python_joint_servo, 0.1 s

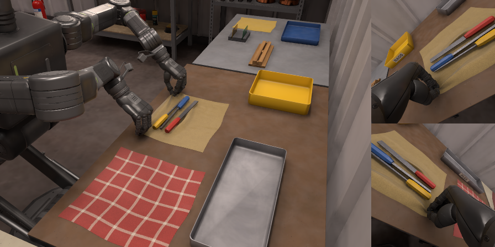R joints 107 -1 -105 111 -121 89 -61, 396 92 14, 0 0 -100, 100 -5 0, 0, tips 15 36 123, 21 47 125, 4 46 124, -13 47 122, -28 49 110. L joints 89 90 -91 132 56 -56 49, 410 346 14, 1 0 -100, -100 5 -1, 0, tips 15 -33 124, 21 -46 124, 6 -44 124, -13 -47 121, -28 -49 109. Torso joints 200. Base. Camera 801 -596 607, -28 76 -59, 94 35 0
right.servo_j([1.861, -0.019, -1.833, 1.939, -2.111, 1.561, -1.064])
right.gripper.move(0.000)
right.move_thumb(0.015, 0.036, 0.123)
right.move_index(0.021, 0.047, 0.125)
right.move_middle(0.004, 0.046, 0.124)
right.move_ring(-0.013, 0.047, 0.122)
right.move_little(-0.028, 0.049, 0.110)
left.servo_j([1.558, 1.569, -1.589, 2.297, 0.972, -0.970, 0.862])
left.gripper.move(0.000)
left.move_thumb(0.015, -0.033, 0.124)
left.move_index(0.021, -0.046, 0.124)
left.move_middle(0.006, -0.044, 0.124)
left.move_ring(-0.013, -0.047, 0.121)
left.move_little(-0.028, -0.049, 0.109)
torso.move(0.200)
base.move(0.000, 0.000, 0.000)

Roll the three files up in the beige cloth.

right.servo_j([1.858, -0.020, -1.839, 1.937, -2.113, 1.561, -1.063])
right.move_thumb(0.018, 0.064, 0.111)
right.move_index(0.019, 0.031, 0.116)
right.move_middle(0.005, 0.039, 0.121)
right.move_ring(-0.013, 0.048, 0.122)
left.servo_j([1.552, 1.569, -1.596, 2.296, 0.960, -0.961, 0.869])
left.move_thumb(0.018, -0.064, 0.111)
left.move_index(0.019, -0.031, 0.117)
left.move_middle(0.005, -0.039, 0.121)
